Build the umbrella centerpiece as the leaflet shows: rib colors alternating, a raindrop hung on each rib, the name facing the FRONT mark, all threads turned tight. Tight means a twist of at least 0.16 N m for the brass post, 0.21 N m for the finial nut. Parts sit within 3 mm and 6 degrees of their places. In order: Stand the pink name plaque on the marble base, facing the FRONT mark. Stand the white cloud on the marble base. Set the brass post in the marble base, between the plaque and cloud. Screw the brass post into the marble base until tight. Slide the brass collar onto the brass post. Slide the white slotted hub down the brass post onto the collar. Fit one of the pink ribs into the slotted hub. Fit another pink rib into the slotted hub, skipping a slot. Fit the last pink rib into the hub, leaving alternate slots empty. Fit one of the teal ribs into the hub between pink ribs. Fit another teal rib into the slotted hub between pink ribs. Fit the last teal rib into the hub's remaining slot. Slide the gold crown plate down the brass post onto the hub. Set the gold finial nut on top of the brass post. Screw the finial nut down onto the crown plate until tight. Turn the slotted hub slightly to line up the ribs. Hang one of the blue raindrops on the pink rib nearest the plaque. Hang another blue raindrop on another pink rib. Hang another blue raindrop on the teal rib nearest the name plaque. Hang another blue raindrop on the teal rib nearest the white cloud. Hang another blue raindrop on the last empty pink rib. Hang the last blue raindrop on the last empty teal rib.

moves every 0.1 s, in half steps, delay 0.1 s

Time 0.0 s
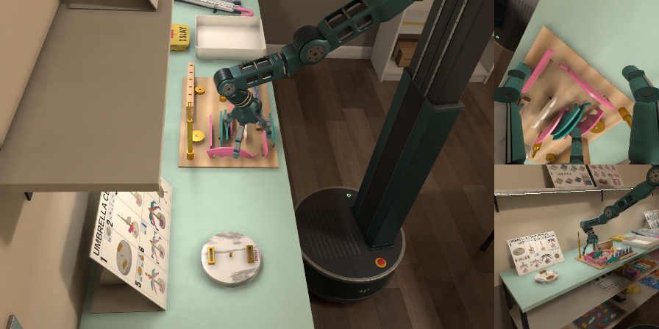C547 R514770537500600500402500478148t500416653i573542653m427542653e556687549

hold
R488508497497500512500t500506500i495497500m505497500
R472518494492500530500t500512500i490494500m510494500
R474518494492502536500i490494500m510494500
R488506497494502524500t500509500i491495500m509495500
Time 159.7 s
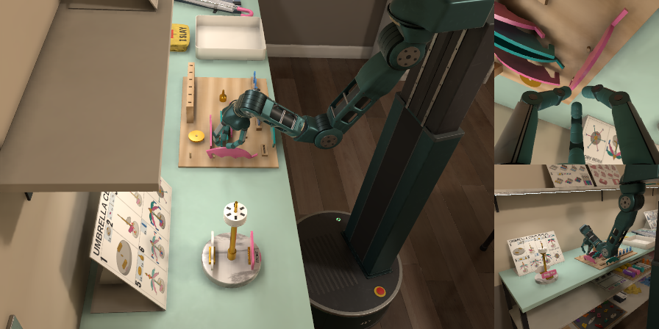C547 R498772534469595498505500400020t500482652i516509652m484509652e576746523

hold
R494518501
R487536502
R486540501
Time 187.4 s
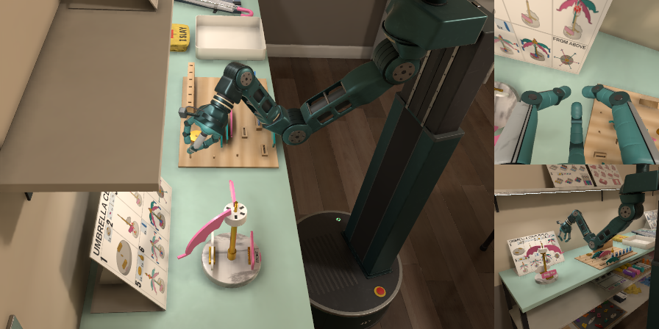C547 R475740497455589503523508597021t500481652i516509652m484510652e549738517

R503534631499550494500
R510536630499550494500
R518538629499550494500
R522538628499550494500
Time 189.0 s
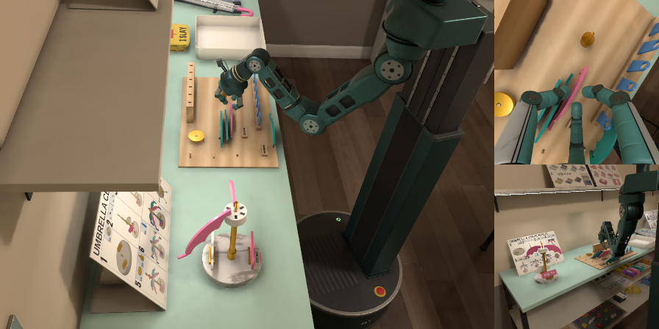C547 R503772586498595530600500506021t500481652i516509652m484510652e572754546

R500500500
hold
hold
R504508503
R505516505
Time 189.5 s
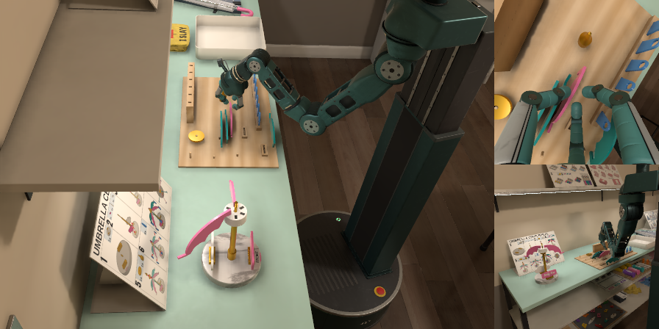C547 R503773586498595531600500505021t500481652i516509652m484510652e572754546

R505522505
R501524506
R501526508
R501528508
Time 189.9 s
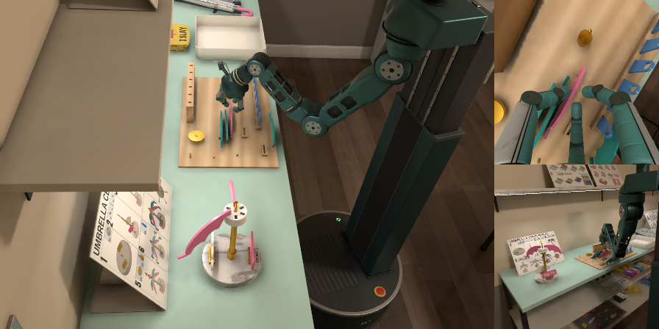C547 R504777588498595530600500505021t500481652i516509652m484510652e574755546

R499526508
R499522506
R499512504
hold
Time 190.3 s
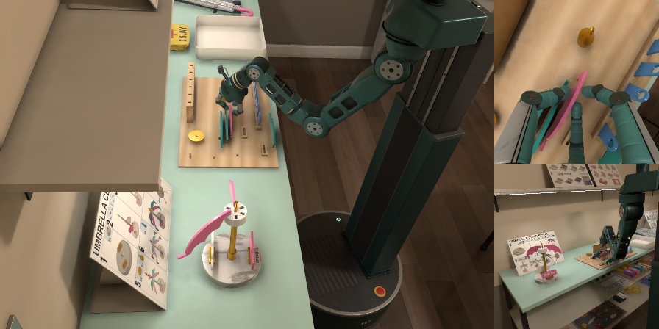C547 R504782589499595531600500505021t500481652i516509652m484510652e575756546

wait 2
Rt500505500i496498500m504498500
hold
Rt500505500i496498500
Rt500505500i496498500m504498500
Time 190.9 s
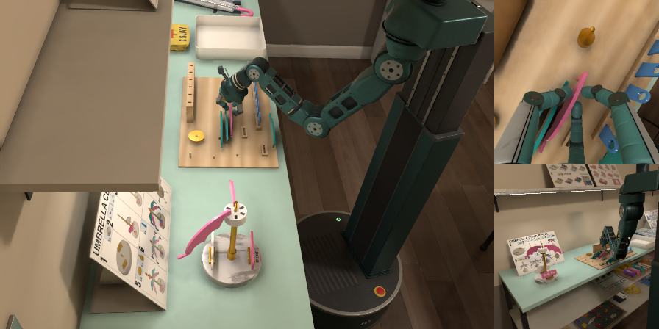C547 R504782589498595531600500505016t500484653i514508652m486508652e576756546

Rt500505500i496498500m504498500
Rt500500499i495497500m504498500
Ri495497500m499500500
Rt500499499i494497499
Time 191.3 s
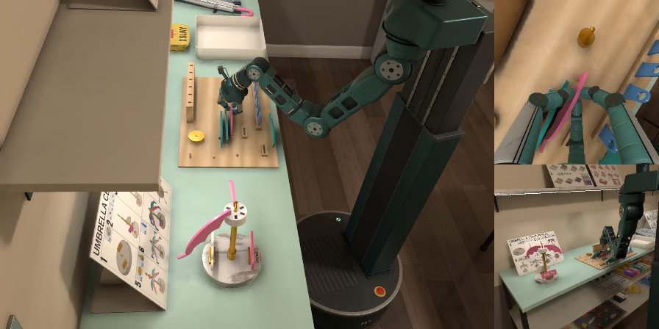C547 R504782589498595531600500505010t500487653i512507653m489507653e576756546

Rt500501500i498499499m501499500
Rt500508497i492495495m510494496
Rt500515493i485491489m518490490
Rt500519490i480488485m521488486
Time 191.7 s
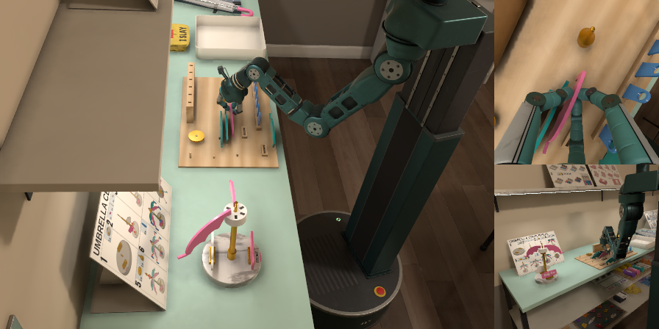C547 R504782589498595531600500505007t500485653i508505653m490506652e576756546

R500494500m517490488
R500484500t500519490i482489488
R500464500t500518490i483489488m515490489
R500446500i483489488m515490489
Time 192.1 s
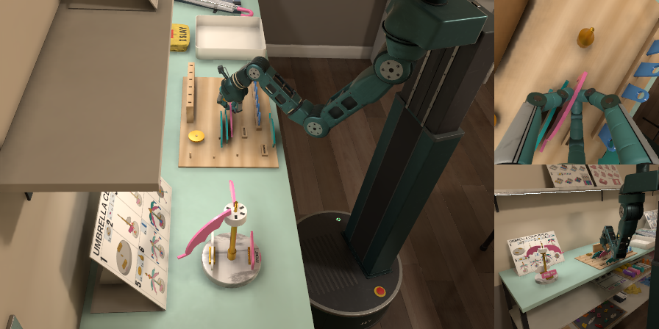C547 R504781589498595531600500505002t500486652i506503651m494504651e575756546

R500442500i483488488m515490489
R500454500i484488488m515490489
R500472500i484488488m515490489
Ri484488488m515489489
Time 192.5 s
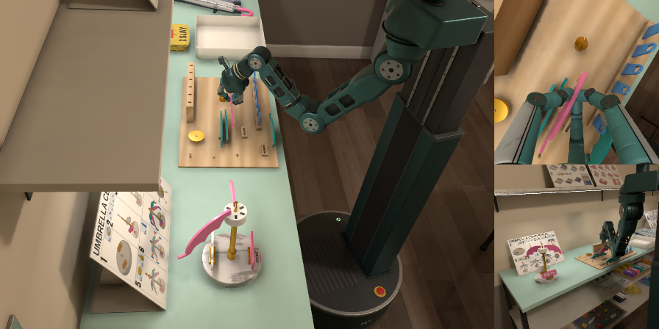C547 R504771589498595531600500505002t500486652i506503651m494504651e572753548

Ri484487488m515489489
Ri484487488m514489489
R500498500i485487488m514489489
R505492497502500502500t500519490i485487488m514489490
R512482490505500509500i485487488m514488490
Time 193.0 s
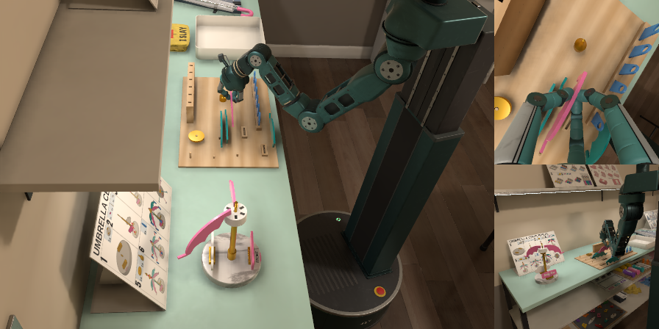C547 R504769589498595531600500505002t500486652i506503651m494504651e571753548

R516466468509496518500i485486488m514488489
R517446440514490525500t500519489i485486488m514488489
R509434414516484525500i486486488m514488489
R496432398516480523500i486486488m513488489
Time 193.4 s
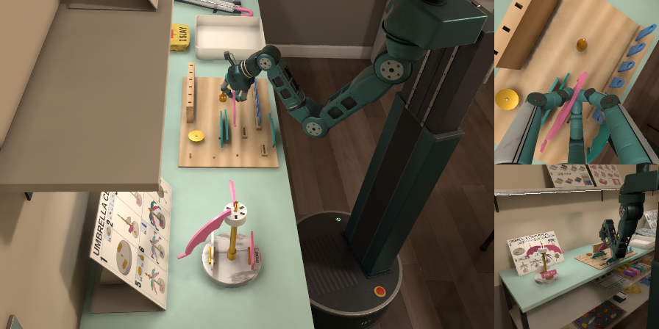C547 R506762583487592536599511509001t500487652i506503651m494504651e575756544

R483438387513478521500i486485488m513488489
R476442382511476518500i486485488m513488489
R477448380507474516500i486485488m513488489
R477450378508474514500i487485488m513488490
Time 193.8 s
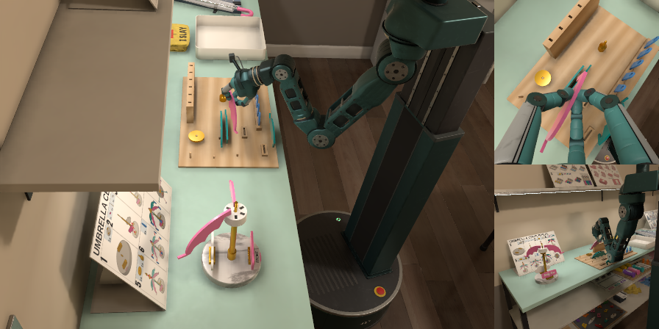C547 R504749561467585541594524525001t500487652i506503651m494504651e577758534

R481452377506474511500i487485488m512488490
R485454376504474511500i487485488m512488490
R490458374502474511500i487485489m512487490
R496460373500474510500i487485489m512487490
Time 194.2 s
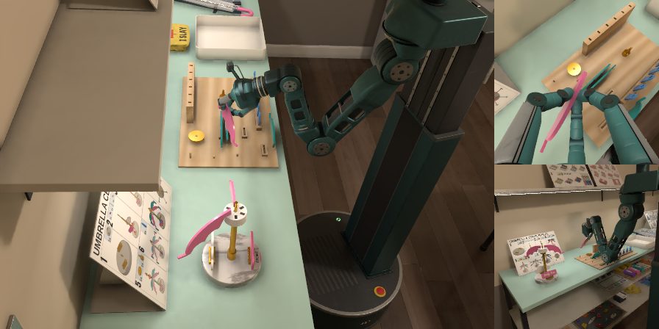C547 R499739536452579538585531543001t500487652i506503651m494504651e573757524

R502460374501474508500i487485489m512487491
R508460373501474508500t500520489i488485489m511487491
R512462374501474506500i488484489m511487491
R518464373499476506500i488484489m511487490
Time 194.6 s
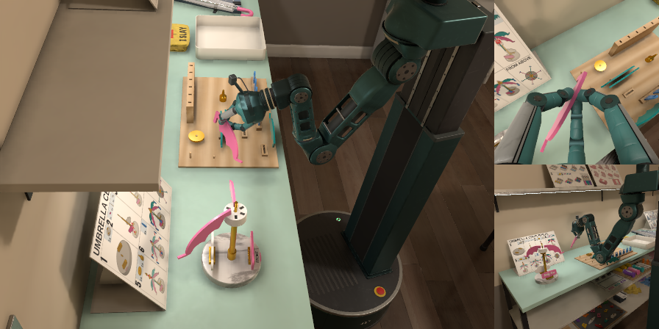C547 R499731510441575529573535558001t500487652i506503651m493504651e571754512

R524466374499476506500i488484489m511487490
R532468376499476504500t500520488i488484489m511487490
R538470377500476502500i488484489m511487491
R542470377500476500500i489484489m510487491
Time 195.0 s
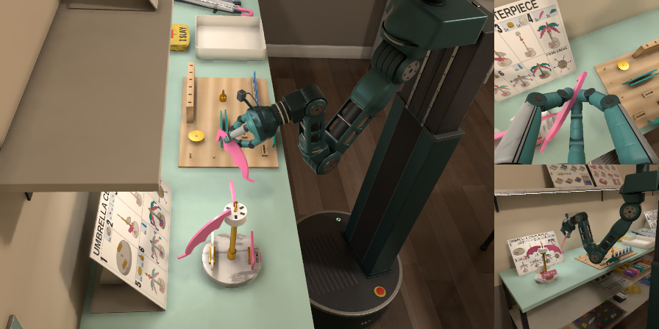C547 R504724484434573518561538570001t500487652i506503651m494504651e571750498

R546474378502478498500i489484489m510487491
R548478378505478497500i489484489m510487491
R550486377509478494500i489484489m510487491
R548496377514480490500i489484489m510487491
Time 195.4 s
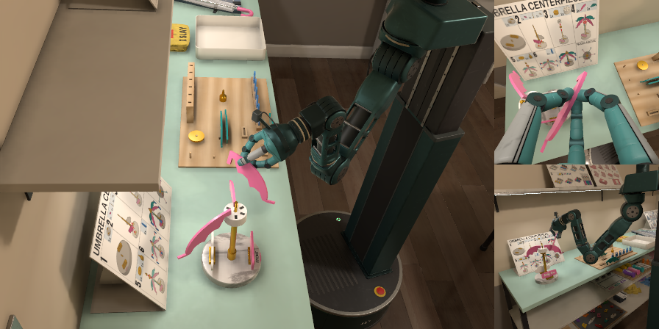C547 R513718458432573509550536579001t500487652i506503651m493504651e575745484

R537512385523484486500i489484490m509487492
R518528398532488481500i489484490m509487492
R503538425529492483500i489484490m509487492
R493538458521496487500i489484490m509487492
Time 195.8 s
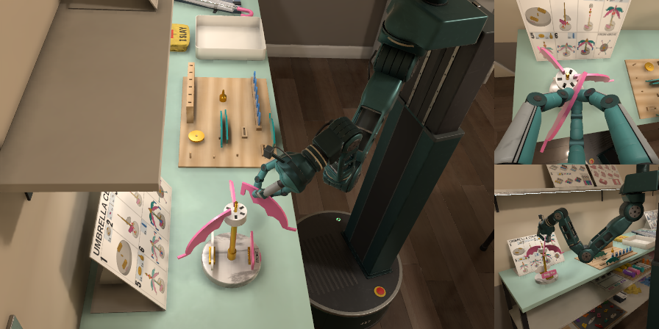C547 R520720435439578514543518589001t500487652i506503651m493504651e580736470

R493528484511500494500i489484490m509487492
R496512497i489484490m509487492
Ri489484490m508486492
R500500502498498500500i489484490m508486492
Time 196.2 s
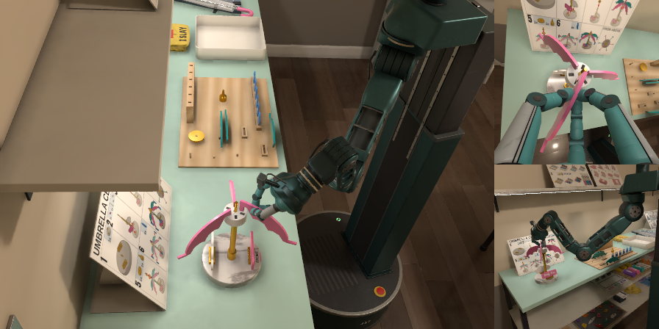C547 R520726429443579522543505590002t500487652i506503651m493504651e580734468

Ri489484490m508486492
Rt501521488i490484490m508486492
R500500500t501521488i490484490m508486492
R502502500500500498500i490484490m508486492
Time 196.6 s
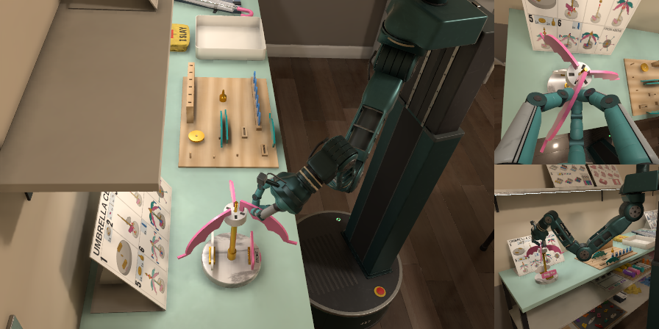C547 R520726429443579521542506591002t500487652i506503651m493504651e580734468

R504506501i490484490m508486492
R504510501500498498500t501521487i490484490m507486492
R502512500t501521487i490484490m507486492
R500512500t501521487i490485490m507485492
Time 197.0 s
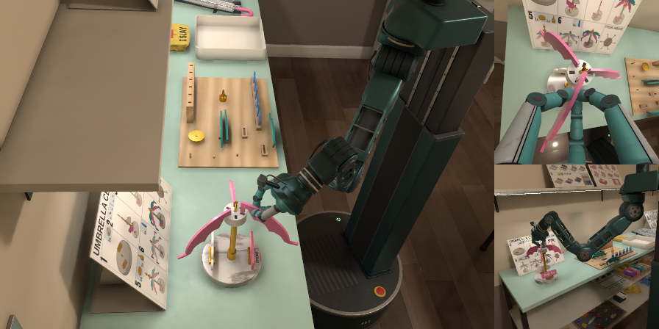C547 R520728429444580521541505591002t500487652i506503651m493504651e580735468

R500514500t501521487i490485490m507485492
R500516500t501521487i490485490m507485492
R502520500t501521488i490485491m507485493
R502520500t501521488i490485491m507485493
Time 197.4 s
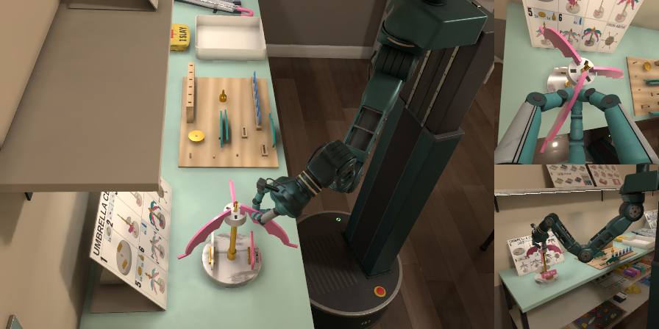C547 R520731429444580521541505591002t500487652i506503651m493504651e581736470

R502518500i490485491m507485493
R500512500t501521487i490485490m507485492
Rt501521487i490485490m507485492
R500502500t501521487i490485490m507485492
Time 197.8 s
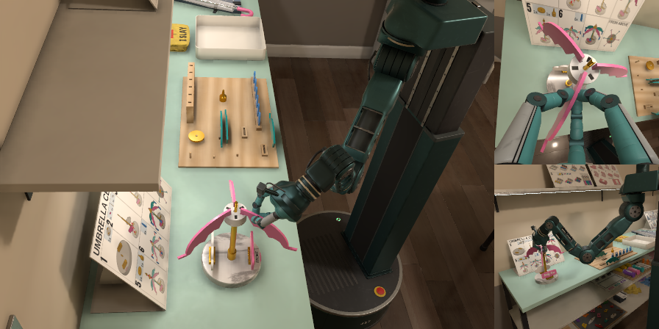C547 R520734429444580521541505591002t500487652i506503651m493504651e582738471

Ri490485491m507485493
R500500500i490485491m507485493
Rt500511494i494493496m504494497
Rt500500501i499500500m501500500
Rt500499500i501500500m499500500
Rt500499500i501501500m499501500
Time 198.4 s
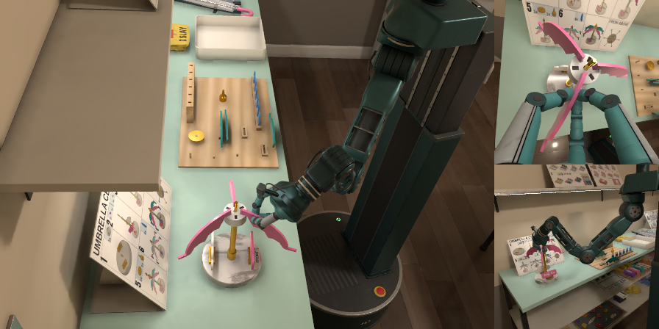C547 R520734429444580521541505591003t500486652i506504652m493504651e582739471

Rt500499498i502501499m498501499
Rt500499499i503501500m497501500
Rt500495499i509505500m492504500
Rt500494500i509505501m493504501
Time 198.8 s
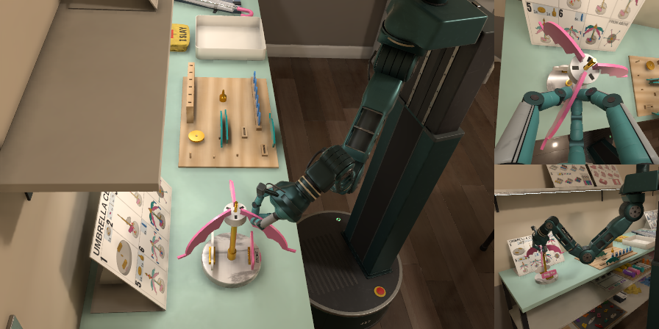C547 R520734429444580521541505591008t500483652i508505651m491505651e582739471

Rt500497500i507504501
Rt500501501m497502501
hold
hold
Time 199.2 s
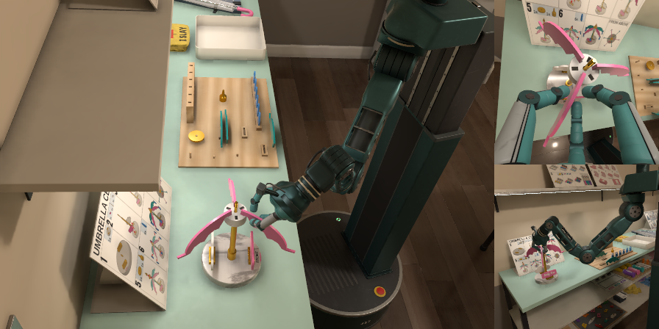C547 R520734429444580521541505591022t500479652i516509652m484509652e582738471

hold
hold
R505492497
R511482494
R522468490
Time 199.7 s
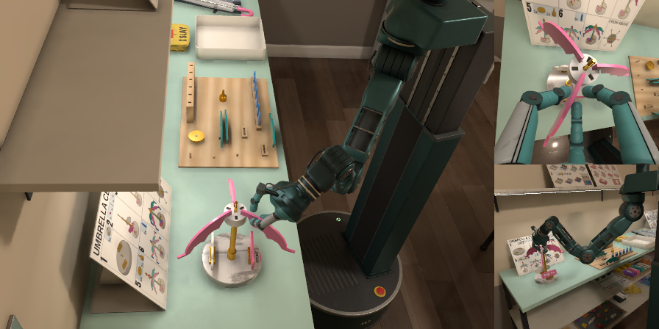C547 R521734429444580521541505591021t500481653i517510652m484509652e582738471

R528460489
R524464490
R516476493
R509488497
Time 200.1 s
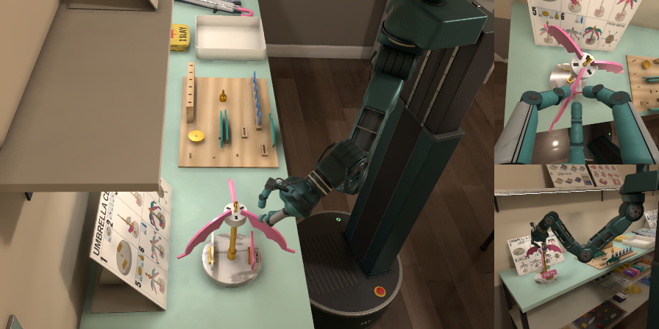C547 R525727427444580521541505591021t500481653i517510652m484509652e583734467

hold
R500500500
hold
R500498500
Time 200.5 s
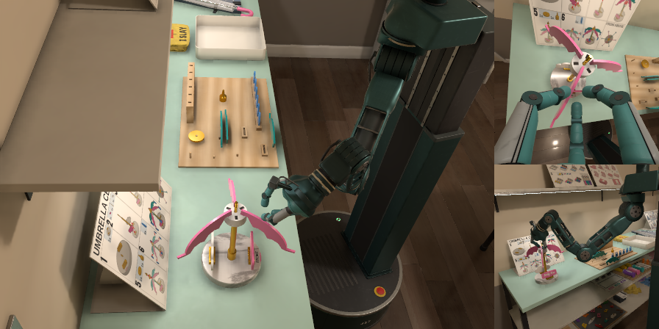C547 R526725426444580521541505591021t500481653i517510652m484509652e583733466

R500488500e498488500
R500474500e498472500
R500458500e498458500
R500452502e498452498
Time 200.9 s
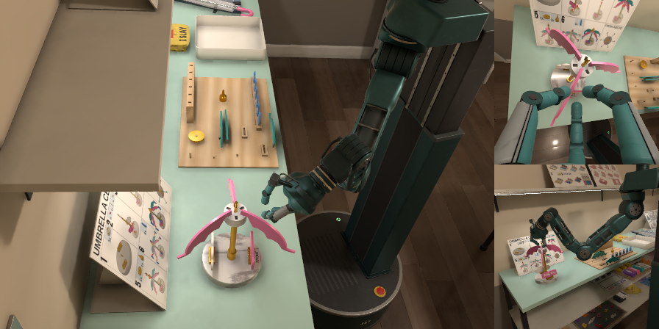C547 R526722426444580521541505591021t500481653i517510652m484509652e583731465

R500454502e498454500
R500464500e500462502
R500482500
hold
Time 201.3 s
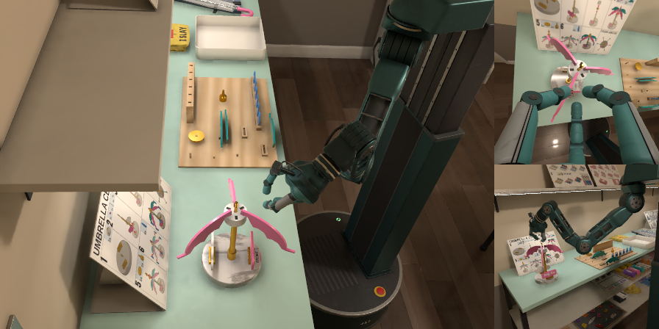C547 R526713426444580521541505591021t500481653i517510652m484509652e583722465

hold
hold
hold
R492502513500504498500
R482506531500506498500
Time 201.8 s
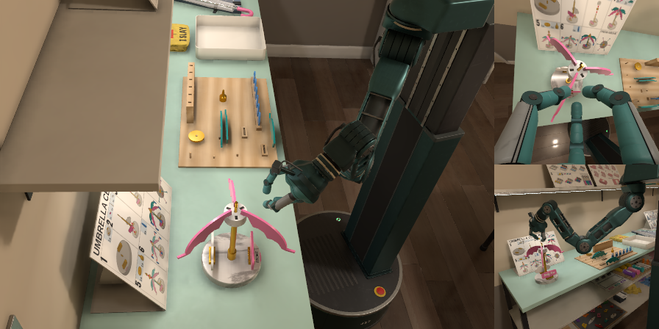C547 R526713426444580521541505591021t500481653i517510652m484509652e583721465

R465514561500512498500
R454522587498518498500
R448530609499522496500
R450534621499524496500
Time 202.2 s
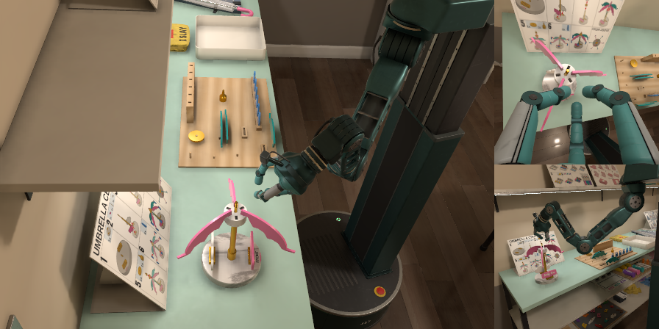C547 R520716437447581525548505587021t500481653i517510652m484509652e579725471

R455536626501524496500
R463538628501526496500
R473540627499526496500
R479540628499526496500
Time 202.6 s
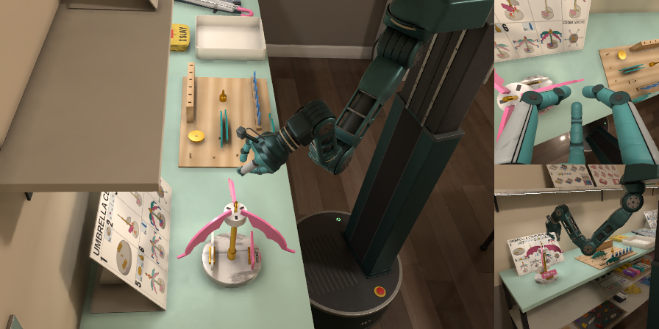C547 R511723463454583533562504578021t500481653i517510652m484509652e573732484

R487542630499526496500
R495544631499528496500
R506546629499528496500
R512548626499528496500
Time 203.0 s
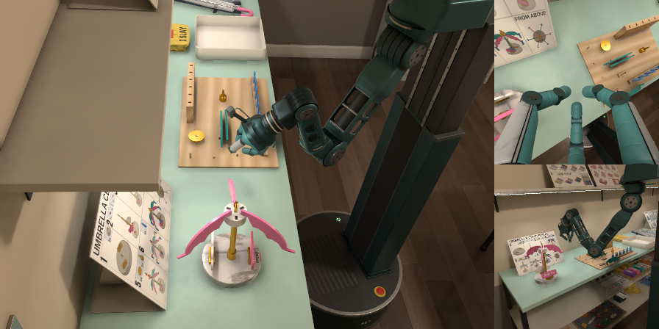C547 R509732490463585539576503565021t500481653i517510652m484509652e572740499

R520552625499528496500
R527554623499528496500
R536554620498528498500
R545556616498528498500
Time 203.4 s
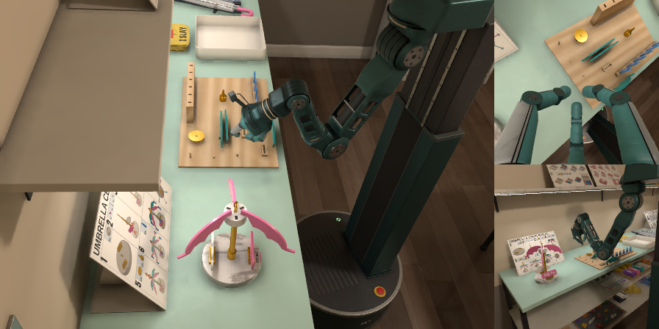C547 R513743516474586543587501549021t500481653i517510652m484509652e579747513

R553560611498530498500
R558562606496530497500
R565564601496530497500
R571566594496530497500
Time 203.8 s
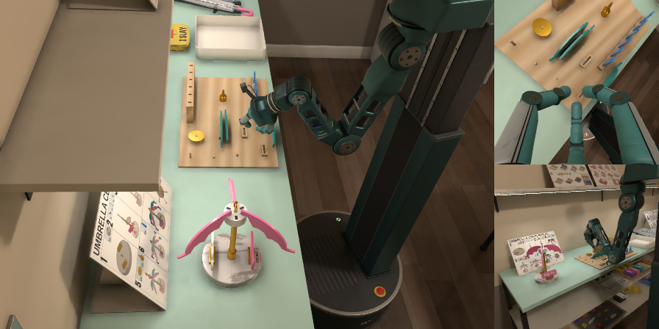C547 R523755539485588545595501530021t500481653i517510652m484509652e593753524

R575566582498528498500
R571562569498526498500
R554546548498520498500
R534530528500512500500
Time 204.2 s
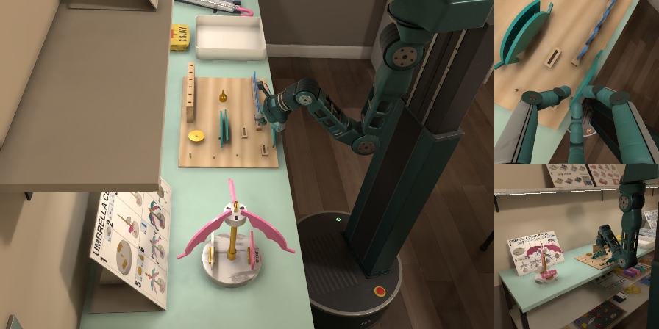C547 R538768556496589545599500510021t500481653i517510652m484509652e612755527

R514514513500506500500
hold
R500500500
hold
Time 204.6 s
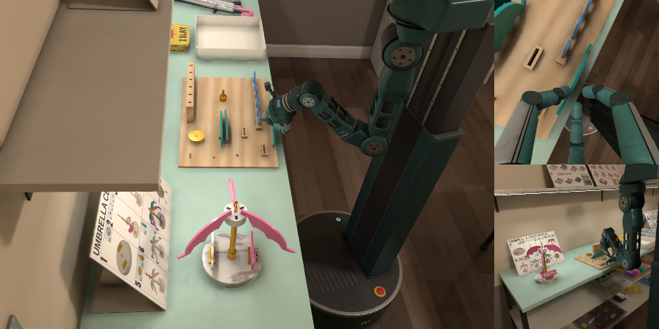C547 R543772560498590544600500504021t500481653i517510652m484509652e617755526

R500502500
R497510506502500500500
R496518509
R498522512
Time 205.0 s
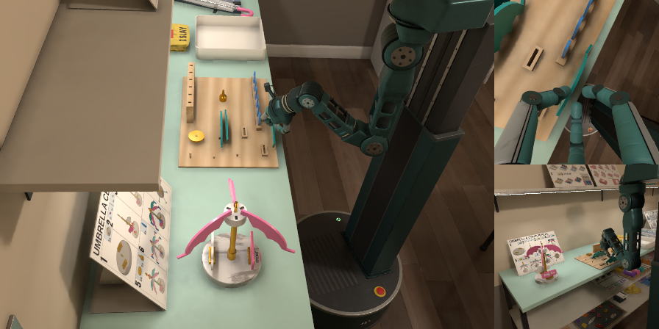C547 R543774561499589545600499504021t500481653i517510652m484509652e617755526

R500524512
R500526512
R498526514
R498524512
